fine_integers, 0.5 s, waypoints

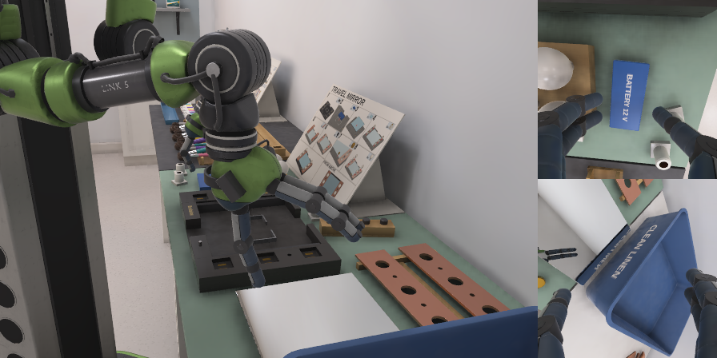R 513 -220 223, 64 0 -76, 76 0 64, 126, tips 0 -75 146, 12 74 147, -12 74 147. L 84 408 66, 6 3 -100, -85 -52 -7, 57, tips 0 38 146, 12 -36 147, -12 -36 147. Base. Camera 615 -682 505, -28 89 -37, 95 31 3
51322,-22002,22276,18157,18145,6615,12610,0,-7489,14557,1151,7369,14671,-1152,7369,14671,8352,40844,6559,-26834,15140,-582,5698,0,3785,14580,1152,-3623,14698,-1151,-3623,14698,0,0,0

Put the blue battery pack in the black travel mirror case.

51324,-22015,22268,18156,18148,6607,12610,0,-7483,14560,1152,7360,14675,-1152,7360,14675,8450,41318,2097,-26776,15263,-547,5725,0,3787,14595,1151,-3660,14702,-1152,-3660,14702,-18,1,-3
